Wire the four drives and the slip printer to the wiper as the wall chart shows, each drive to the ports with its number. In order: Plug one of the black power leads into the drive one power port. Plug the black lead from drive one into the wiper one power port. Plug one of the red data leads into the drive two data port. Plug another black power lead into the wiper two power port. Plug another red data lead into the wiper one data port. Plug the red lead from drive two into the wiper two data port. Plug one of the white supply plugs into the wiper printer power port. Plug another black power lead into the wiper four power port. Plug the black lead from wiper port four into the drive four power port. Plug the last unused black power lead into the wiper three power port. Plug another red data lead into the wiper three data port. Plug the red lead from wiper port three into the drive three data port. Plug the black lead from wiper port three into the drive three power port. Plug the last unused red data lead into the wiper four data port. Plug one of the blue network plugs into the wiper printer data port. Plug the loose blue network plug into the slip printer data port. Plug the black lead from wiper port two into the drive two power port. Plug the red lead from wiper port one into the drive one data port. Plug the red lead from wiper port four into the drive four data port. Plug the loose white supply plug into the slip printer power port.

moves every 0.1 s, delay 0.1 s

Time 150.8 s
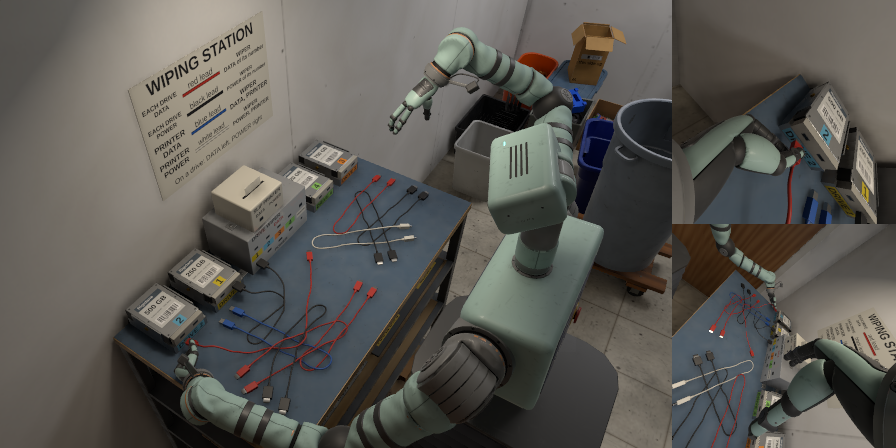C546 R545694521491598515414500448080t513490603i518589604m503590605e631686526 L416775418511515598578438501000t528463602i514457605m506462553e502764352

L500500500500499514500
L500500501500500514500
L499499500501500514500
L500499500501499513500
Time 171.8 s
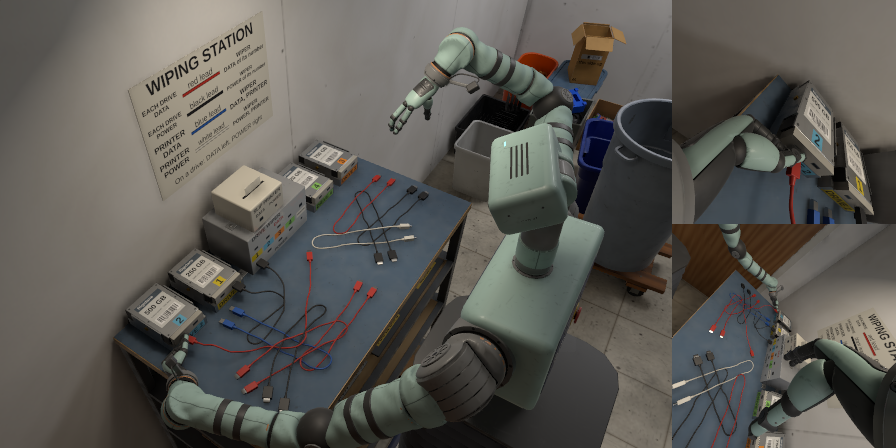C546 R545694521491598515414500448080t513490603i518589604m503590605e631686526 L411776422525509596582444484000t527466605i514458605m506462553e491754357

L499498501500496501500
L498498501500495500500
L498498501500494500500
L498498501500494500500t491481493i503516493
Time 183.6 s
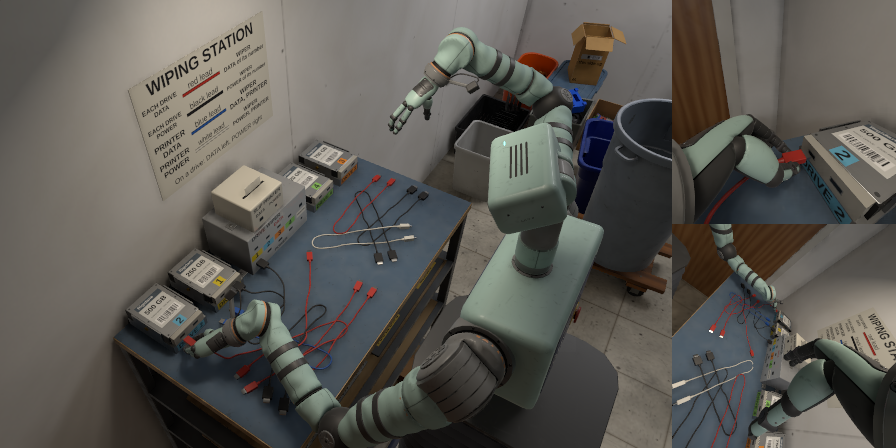C546 R545694521491598515414500448080t513490603i518589604m503590605e631686526 L414774420439564546561501579003t513472603i513450604m506463553e500762360

L498499499500499500500
L499499499500496500500
L499498499500494500500
L499498500500492501500
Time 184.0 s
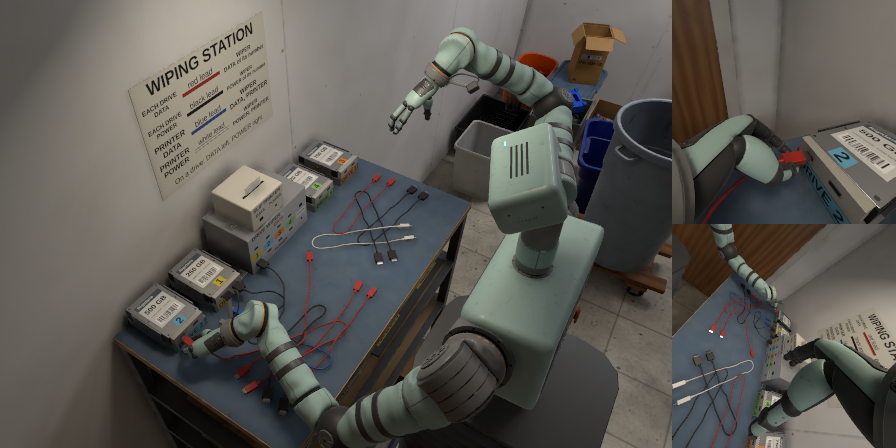C546 R545694521491598515414500448080t513490603i518589604m503590605e631686526 L413774420437565543558501582003t511472603i513450604m506463553e500762363

L500499501500491501500
L500499502501491500500e505500522
L500499503501493500500t507478491
L500499502500496500500
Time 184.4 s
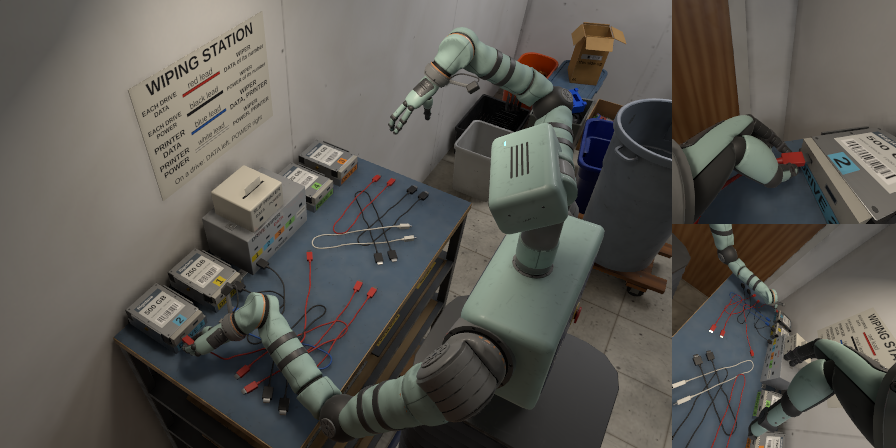C546 R545694521491598515414500448080t513490603i518589604m503590605e631686526 L413774421433564537548501588003t510472603i513450604m506463553e502762371

hold
hold
hold
L499499500505498502500
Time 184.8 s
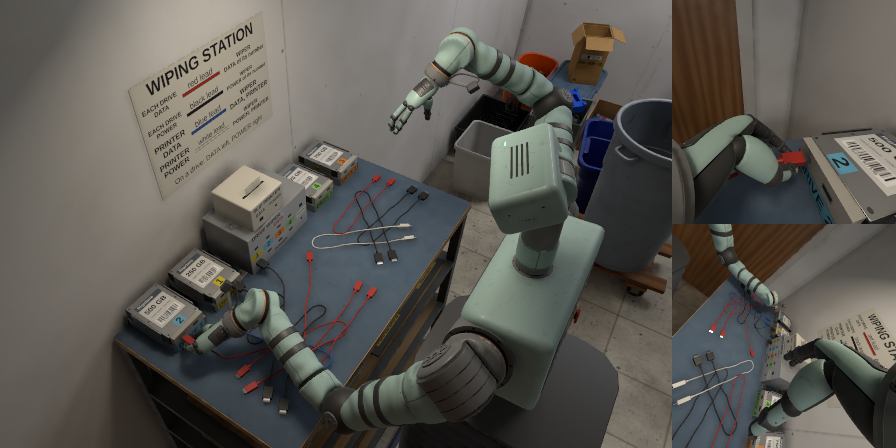C546 R545694521491598515414500448080t513490603i518589604m503590605e631686526 L413774421432564535546501589003t511472603i513450604m506463553e502762371

L500500500509496504500
L500501500510496505500
L499500500509497505500
L499499500508496502500
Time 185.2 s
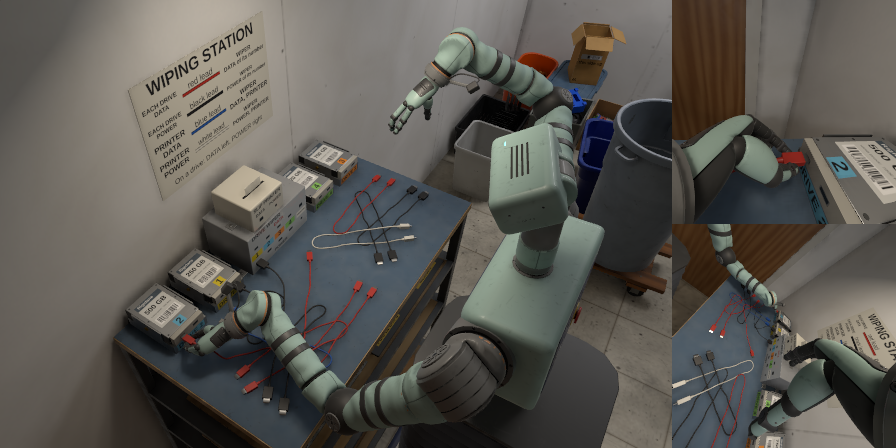C546 R545694521491598515414500448080t513490603i518589604m503590605e631686526 L414774421427556539542493590003t511472603i513450604m506463553e504763371

L498499501507496499500
L497499501501500500500
L497499501496503502500t508478491
L497499501499500501500
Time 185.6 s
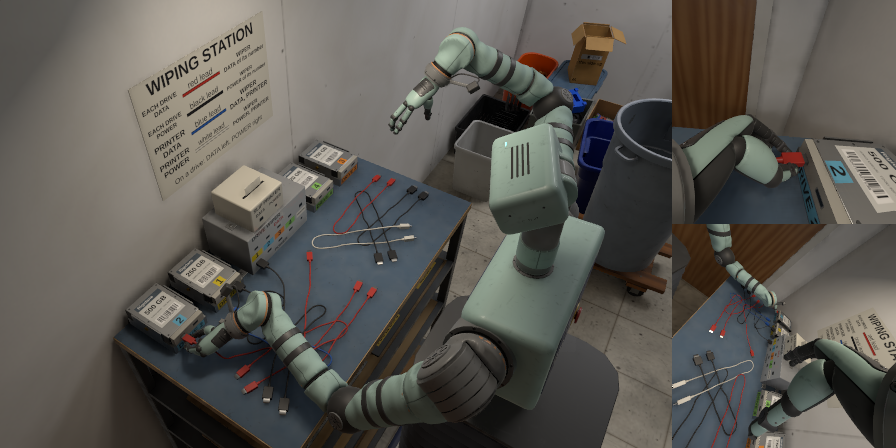C546 R545694521491598515414500448080t513490603i518589604m503590605e631686526 L413774422425553540540489591003t510472603i513450604m506463553e504763372

L497499501504497498500
hold
L497499500502499500500
L497499500
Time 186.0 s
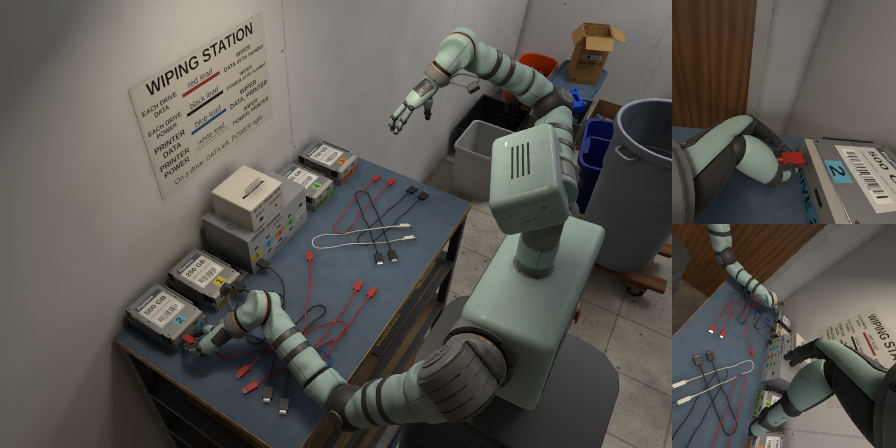C546 R545694521491598515414500448080t513490603i518589604m503590605e631686526 L413774422425553539538487591003t511472603i513450604m506463553e504763373

hold
Lt507483494i503515494
L498498500t503494498i501505498
L499498500500501500500t500501500i500499500
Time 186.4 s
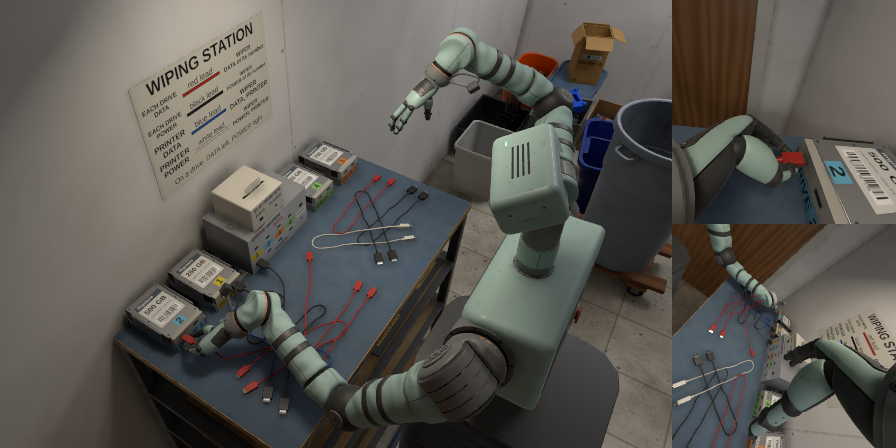C546 R545694521491598515414500448080t513490603i518589604m503590605e630686526 L413774422425553539538486591004t511472603i514449604m506463553e504763373

L499499500498503501500t500502500i499499500
L499499499496506502500t500502500i499499500
L503499496496507502500t501502500i500498500
L506498493496506502500t501505500i500495500m500500501e506506488
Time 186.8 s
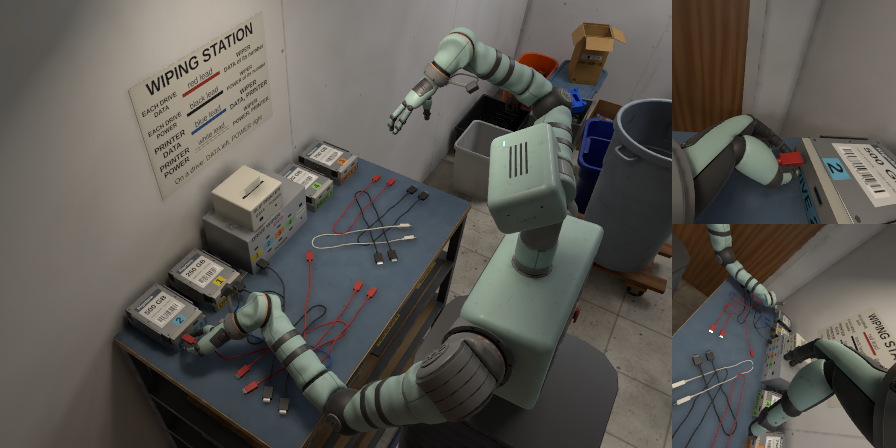C546 R545694521491598515414500448080t513490603i518589604m503590605e631686526 L413775422427554542545491589007t510475603i513447605m506463553e504764370

L508497493496506502500t502506501i500494501m500501505e508507490
L508498493496506502500i499496501m500502506e508507489
L507498493496506503500m500501506
L506498494497506502500i500499500m499500505
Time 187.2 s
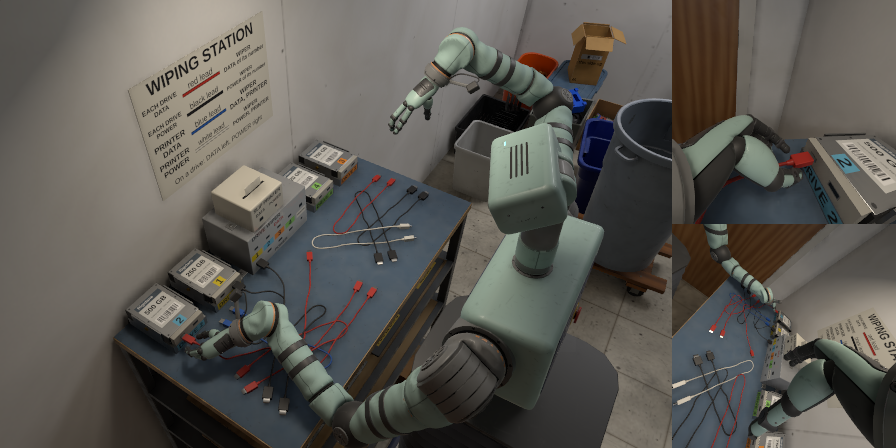C546 R545694521491598515414500448080t513490603i518589604m503590605e631686526 L417774419429554545553499585015t512480604i513442605m506464559e508767364

L504499496m500500502
Lm500500502
L500499498500500501500m500499501
hold
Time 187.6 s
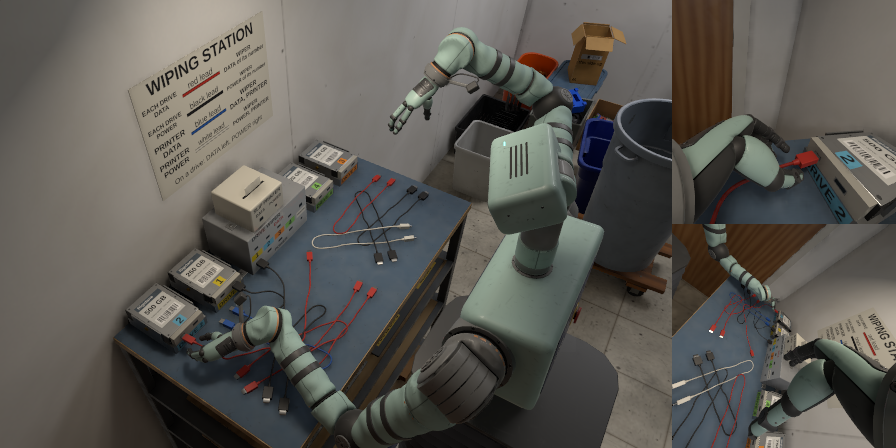C546 R545694521491598515414500448080t513490603i518589604m503590605e631686526 L417774418430554547556500583016t512481604i513441605m506464561e508768362

L501499499500500500500m500499501
Lt501497500i500502500m500500501
L500499499t501495500i500505500
hold
L500499500t500496500i500505500
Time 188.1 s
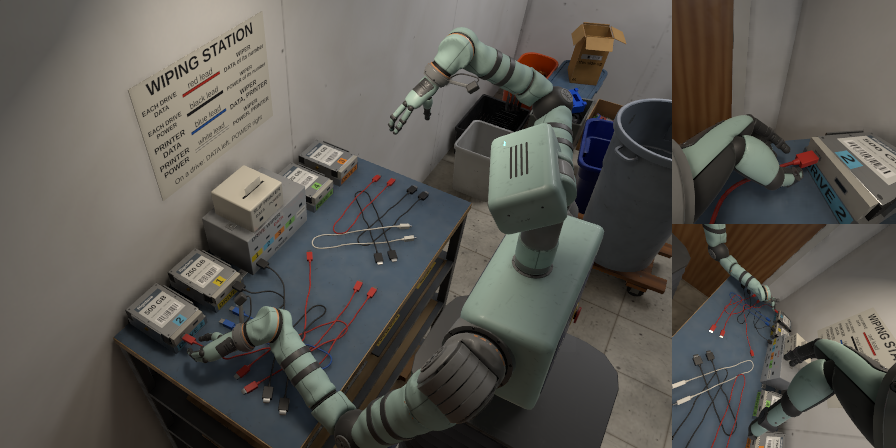C546 R545694521491598515414500448080t513490603i518589604m503590605e631686526 L417774418430554547556501583011t513477604i513444605m505464562e508768362

L500500500t500496500i500505500
L500500500i500505500
L500499500t500496500i500505500
L499499501500499500500t500496500i500504500
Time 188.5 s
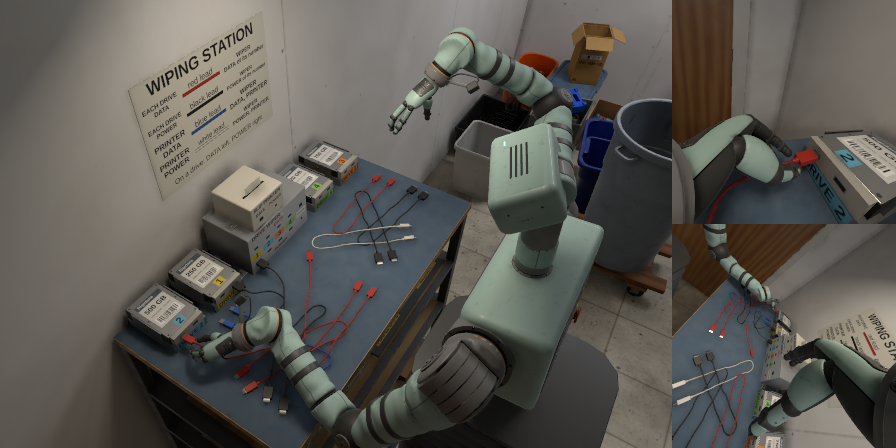C546 R545694521491598515414500448080t513490603i518589604m503590605e631686526 L417775419430554547556501583003t513473604i513450606m505464562e508768363

L497498501500497500500t500496500e501498511
L497498501500497500500t500498499i501503499
L497498502500497500500t501493498i501508497m500500498
L496498502500496500500t503488495i503514494m500500497
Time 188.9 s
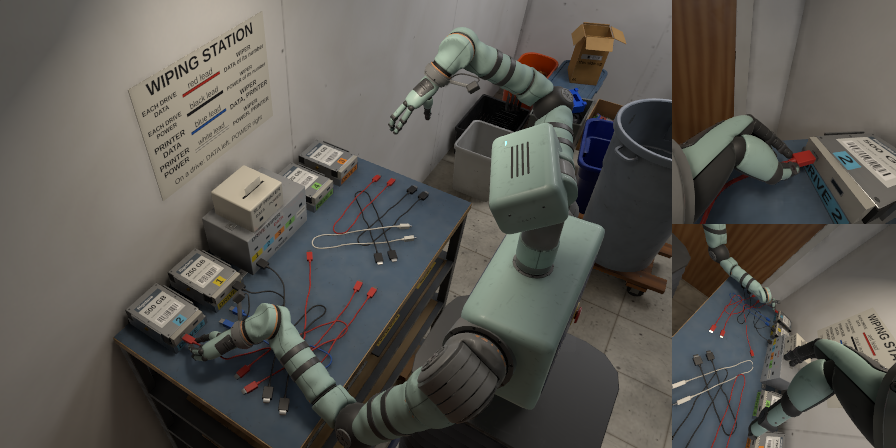C546 R545694521491598515414500448080t513490603i518589604m503590605e631686526 L416774420428554543552501586001t511472604i513452605m505464562e508767366

L495499502500497500500t503484494i503516493
L495499503500498500500m500500497
L494499503501498500500t504485495m500500497
hold
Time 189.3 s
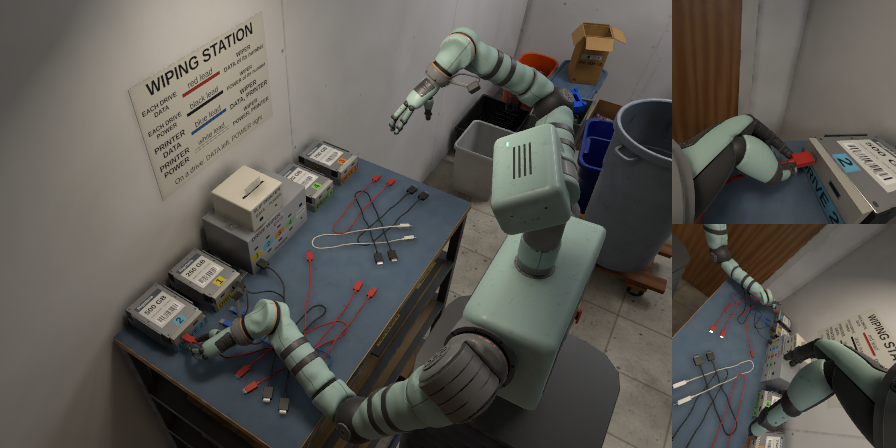C546 R546694521491598515414500448080t513490603i518589604m503590605e630686526 L416774420427554541549500587000t509470603i514452605m506463558e508766369

hold
Lm500500497
hold
hold
L496499501m500500498
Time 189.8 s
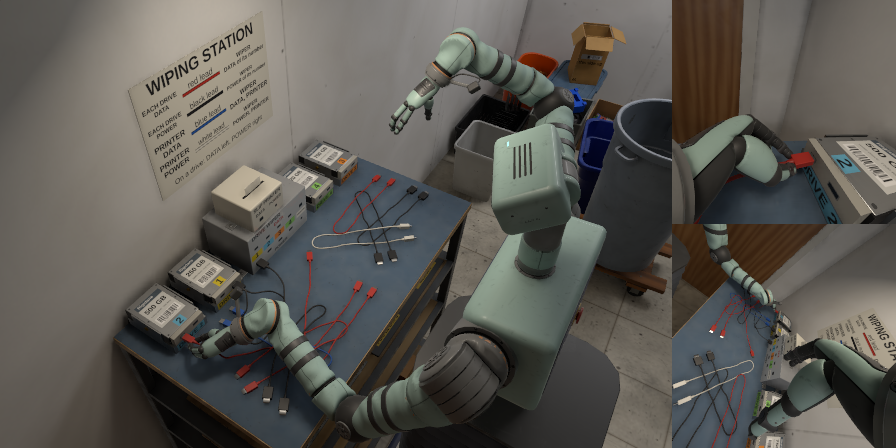C546 R546694521491598515414500448080t513490603i518589604m503590605e630686526 L416774420427554541549500587000t509470603i514452605m506463555e508766369

L497499499
L497499499
L496498500m500499499
L495498501
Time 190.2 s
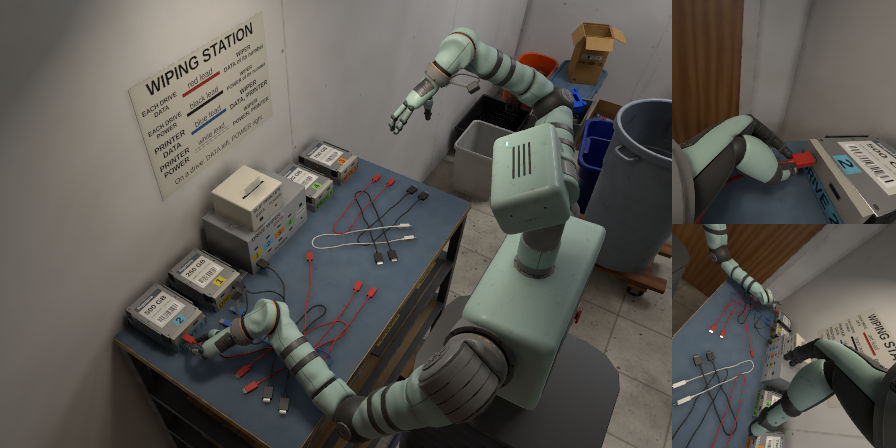C546 R545694521491598515414500448080t513490603i518589604m503590605e630686526 L416774420427554541549500587000t509470603i514453605m506463554e508766369

L493498503
L493499503
L493500503500500501500
L493500503
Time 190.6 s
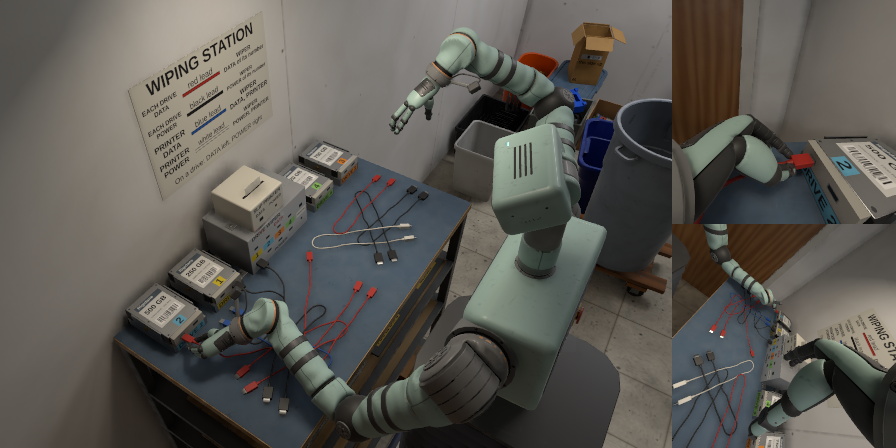C546 R546694521491598515414500448080t513490603i518589604m503590605e630686526 L415774420427554541549500587000t508470603i514452605m506462553e508766369

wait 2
L493500503
L492500504
hold
L492500504
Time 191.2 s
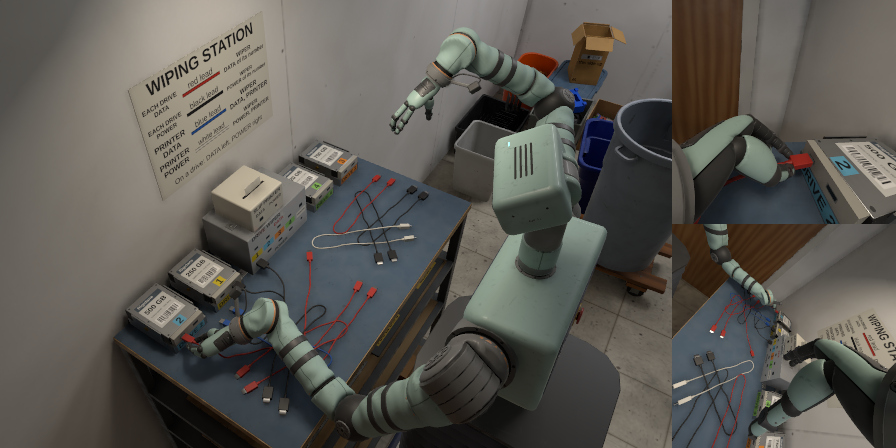C546 R546694521491598515414500448080t513490603i518589604m503590605e630686526 L415774420426554541549500587000t506470603i514452605m506462553e507766370

hold
hold
L494500502
L495499501
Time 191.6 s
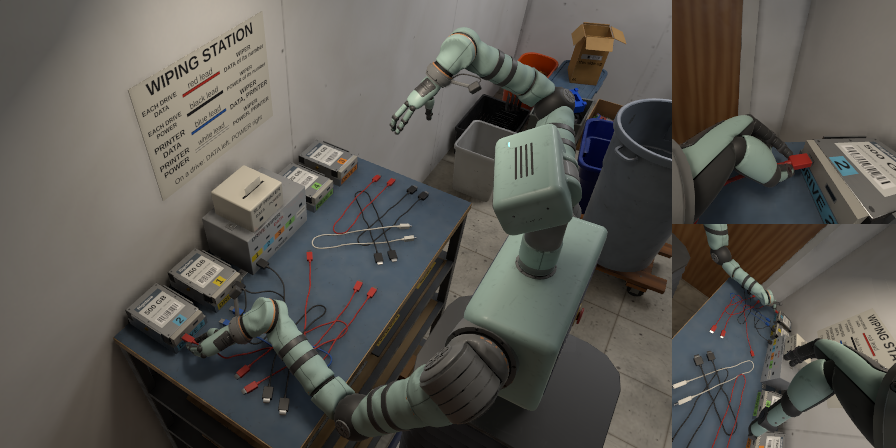C546 R546694521491598515414500448080t513490603i518589604m503590605e630686526 L415774420426554541549500587000t506470603i514452605m506462553e507766370

L495499500
L495499501
L493499503
L490499504
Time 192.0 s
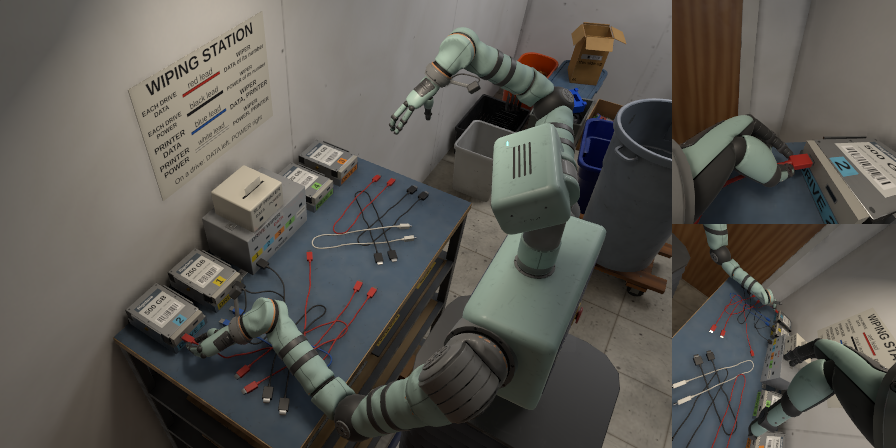C546 R546694521491598515414500448080t513490603i518589604m503590605e630686526 L415773420426554541549500587000t505470603i514452605m506462553e507766370

L490500505
L490500505
hold
hold
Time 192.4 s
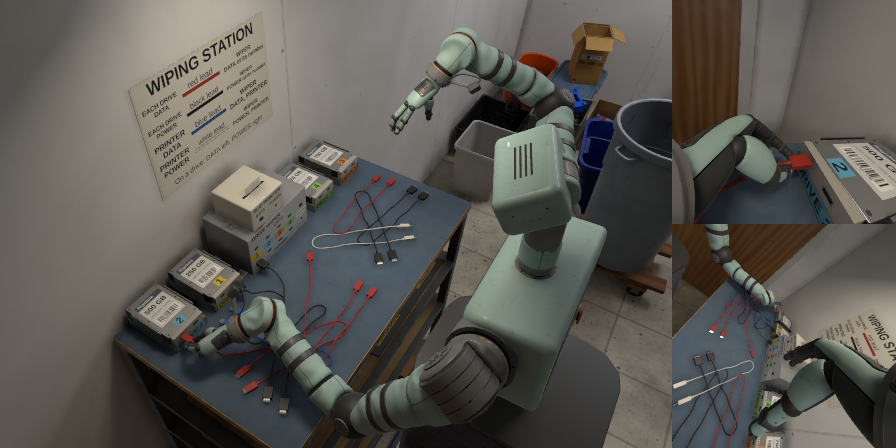C546 R546694521491598515414500448080t513490603i518589604m503590605e630686526 L414773421426554541549500587000t504469602i514452605m506462553e506765371

hold
L496500502500502500500
L499500500500503500500
L501500498500504500500
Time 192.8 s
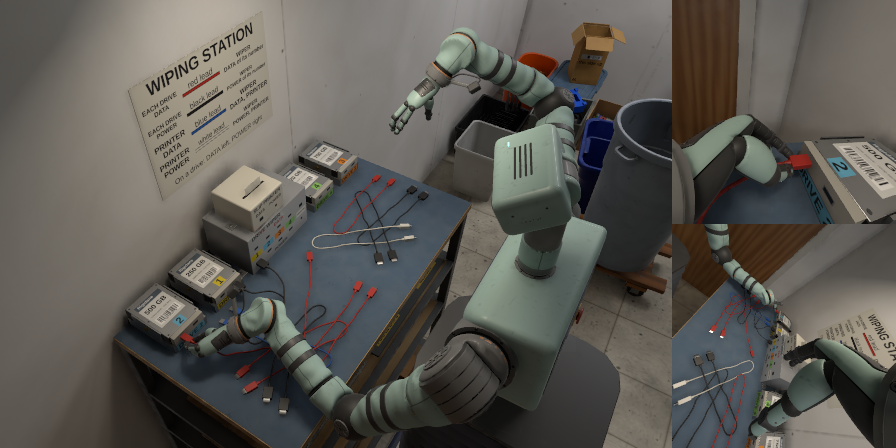C546 R545694521491598515414500448080t513490603i518589604m503590605e630686526 L414773420428554542551500586000t506469602i514452605m506462553e507766369

L503499498500504500500
hold
L502498499
hold
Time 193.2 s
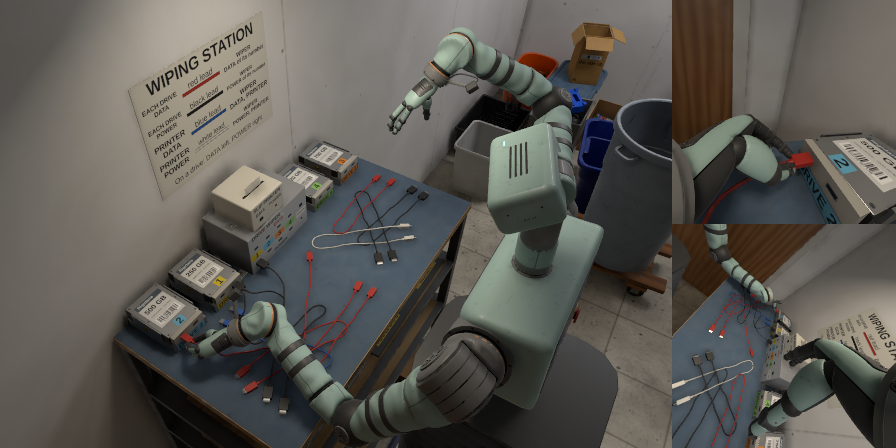C546 R545694521491598515414500448080t513490603i518589604m503590605e631686526 L415774420429555545554500584000t508470603i514452605m506462553e508767367

Lt505489497i502514495
Lt505490497i502513495
Ri499500500m500494500
Ri498500500m500472495 Li501513495
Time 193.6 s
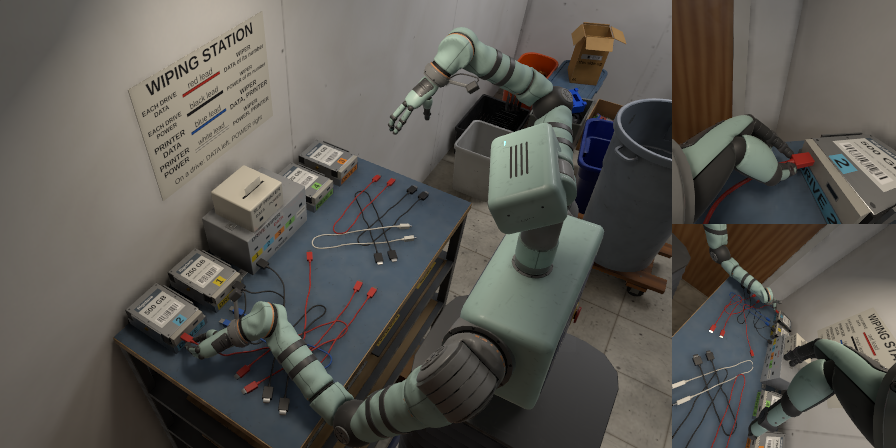C546 R545694521491598515414500448080t513490603i518589604m503589605e631686526 L415774420429555545554500584001t509470603i515452605m506462553e508767367

Ri496500500m501453477
Ri496500500m502455463
Rm502474466
Rm501491479
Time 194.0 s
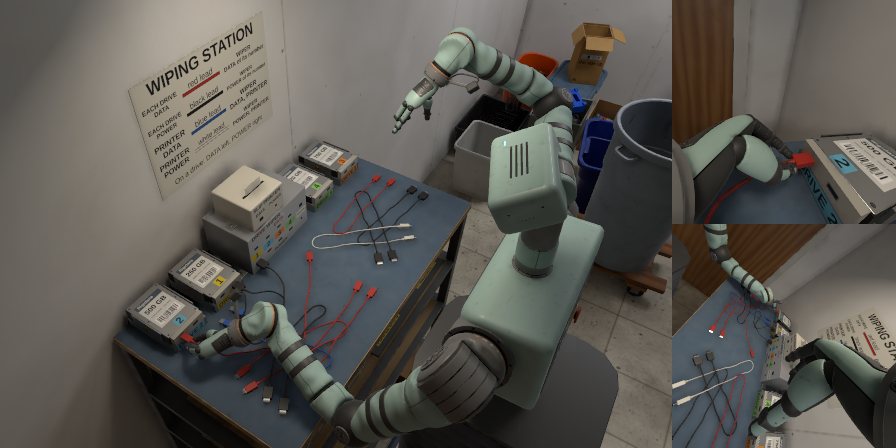C546 R545694521491598515414500448061t513490603i514588604m505539573e631686526 L415774420429555545554500584000t510470604i513452605m506462553e508767367

hold
Rm500499495
Lt502492498i501508497
Lt502492498
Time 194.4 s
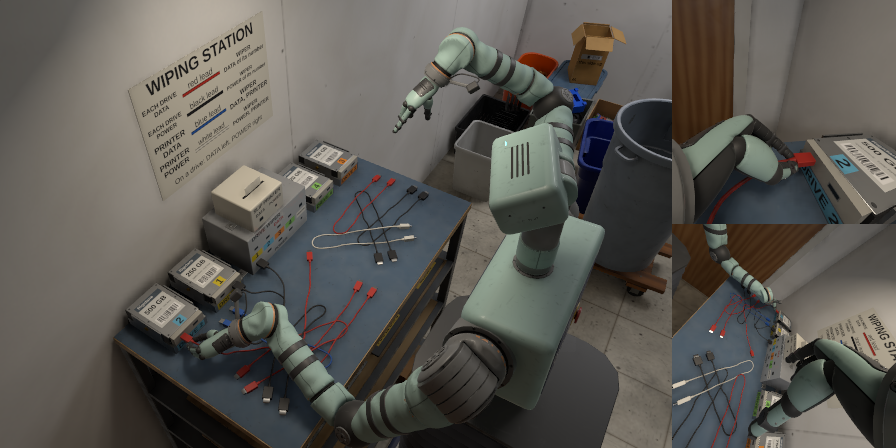C546 R545694521491598515414500448060t513489603i513588604m505536563e631686526 L415774420429555545553500585000t511470604i514455604m506462553e508767367

Lt502495498i501504498m500500502
Lt502501500i500497500m500500504
Lt501505501i499493501m500501505
Lt501506501i499492501
Lt502506501i499491501
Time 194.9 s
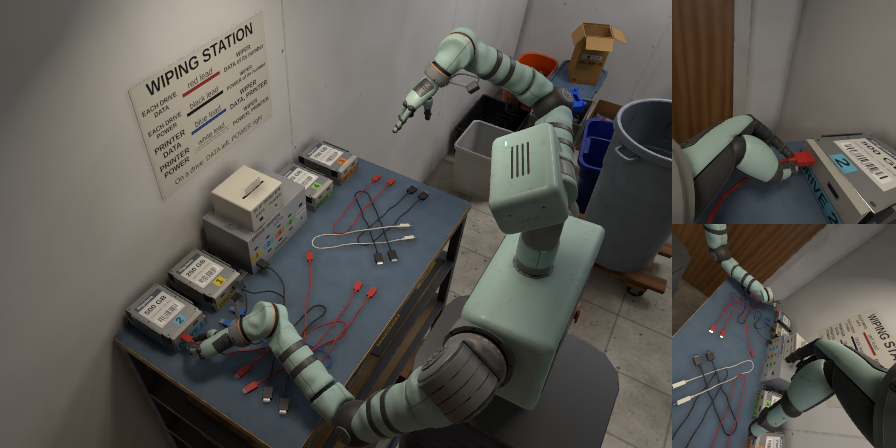C546 R545694521491598515414500448060t513489603i513588604m505536563e631686526 L415773420429555545554500584003t512472604i513450605m506463558e508767367

Lt502505501i499493501m500500502
Lt501502500i500497500
Lt500499500i500501500
Lm499500502
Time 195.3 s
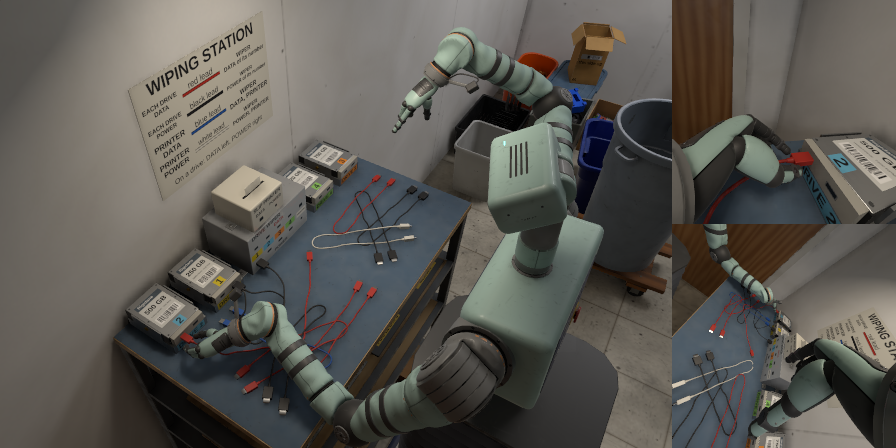C546 R545694521491598515414500448060t513489603i513588604m505536563e631686526 L415774420429555545554500584010t513476605i513445605m506463559e508767367

L502496498500501500500
L507487494500502500500
L512478489499504499500m500500502e502504488
L515473487497514495500e499502477
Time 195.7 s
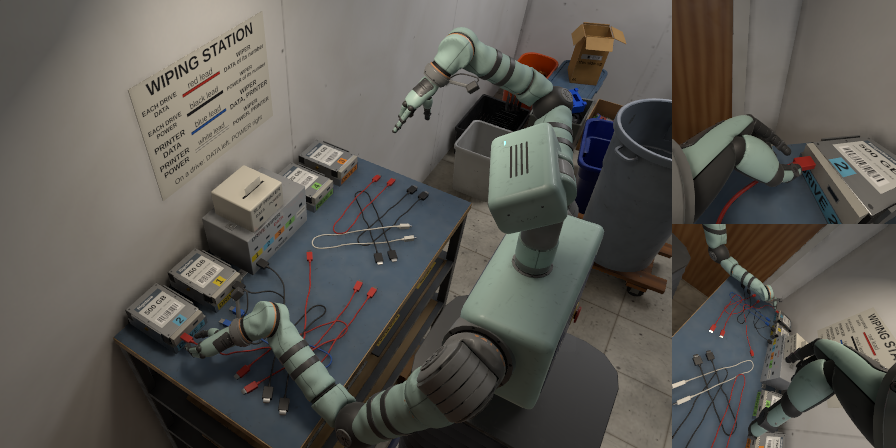C546 R545694521491598515414500448060t513489603i513588604m505536563e631686526 L418769418431555547556501583008t513475605i513446605m505463561e509768364

L515473486494524492500e494499468
L515475486491529491500e489494463
L514478487489531491500e484489463
L513479489489532493500e481484465
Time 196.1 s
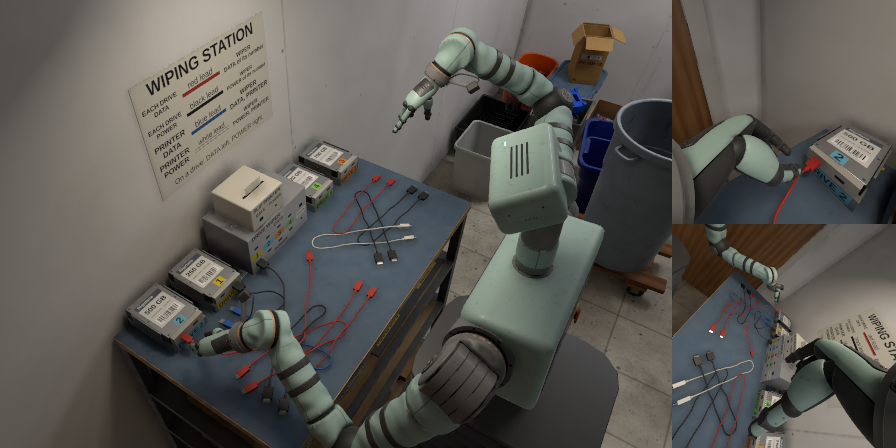C546 R545694521491598515414500448060t513489603i513588604m505536563e631686526 L425759413461569561584501554007t513475605i513446605m505463562e504766349

L513481490488533494500e480480467
L513482490487532495500e480476470
L512482491487532496500
L512484491487532498500
